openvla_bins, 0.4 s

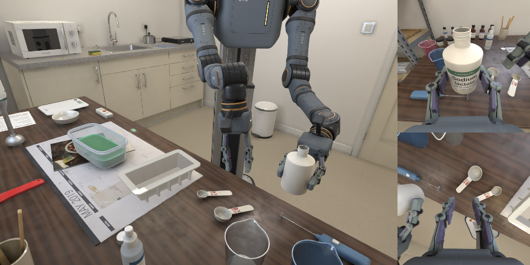R 105 85 632, 11 96 26, -92 -1 40, 40. L 240 107 580, -62 57 -53, -76 -30 57, 62. Camera 501, 2 -89 -45

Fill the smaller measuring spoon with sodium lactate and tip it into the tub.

114 139 142 137 173 163 96 128 128 128 128 128 128 134
